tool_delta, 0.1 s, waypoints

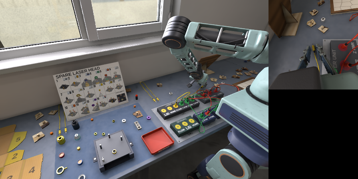R 489 555 840, 53 70 48, 66 2 -75, 24. Base. Camera 587, -2 57 82, 100 4 0

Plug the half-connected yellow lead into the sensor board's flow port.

R495500505500500500500 B500500500
